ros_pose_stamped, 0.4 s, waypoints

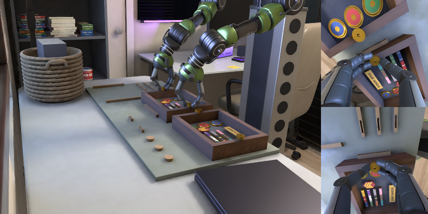R 418 -45 822, -1 0 -100, -100 0 1, 13, tips 0 -17 145, 12 13 146, -12 13 146. L 408 197 821, -1 1 -100, 85 -53 -1, 14, tips 0 19 144, 12 -12 146, -12 -12 146. Base. Camera 942 1192 1196, -36 -87 -33, -93 38 2
right_pose: {position: {x: 0.4176, y: -0.0455, z: 0.8216}, orientation: {x: 0.706, y: -0.708, z: -0.004, w: 0.003}}
right_gripper: {position: 0.0131}
right_thumb: {thumb_x: 0.0000, thumb_y: -0.0172, thumb_z: 0.1448}
right_index: {index_x: 0.0115, index_y: 0.0127, index_z: 0.1462}
right_middle: {middle_x: -0.0115, middle_y: 0.0133, middle_z: 0.1460}
left_pose: {position: {x: 0.4085, y: 0.1970, z: 0.8212}, orientation: {x: -0.876, y: -0.483, z: 0.001, w: 0.006}}
left_gripper: {position: 0.0141}
left_thumb: {thumb_x: 0.0000, thumb_y: 0.0190, thumb_z: 0.1444}
left_index: {index_x: 0.0115, index_y: -0.0124, index_z: 0.1460}
left_middle: {middle_x: -0.0115, middle_y: -0.0120, middle_z: 0.1457}
base: {forward: 0.0000, left: 0.0000, turn_left: 0.000}

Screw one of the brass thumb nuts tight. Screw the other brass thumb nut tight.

right_pose: {position: {x: 0.4184, y: -0.0447, z: 0.8229}, orientation: {x: 0.306, y: -0.952, z: -0.002, w: 0.002}}
right_gripper: {position: 0.0004}
right_thumb: {thumb_x: 0.0000, thumb_y: 0.0046, thumb_z: 0.1349}
right_index: {index_x: 0.0115, index_y: -0.0038, index_z: 0.1385}
right_middle: {middle_x: -0.0115, middle_y: -0.0029, middle_z: 0.1386}
left_pose: {position: {x: 0.4086, y: 0.1970, z: 0.8215}, orientation: {x: -1.000, y: -0.030, z: 0.002, w: 0.003}}
left_gripper: {position: 0.0000}
left_thumb: {thumb_x: 0.0000, thumb_y: -0.0025, thumb_z: 0.1353}
left_index: {index_x: 0.0115, index_y: 0.0036, index_z: 0.1390}
left_middle: {middle_x: -0.0115, middle_y: 0.0040, middle_z: 0.1388}
base: {forward: 0.0000, left: -0.0001, turn_left: 0.000}
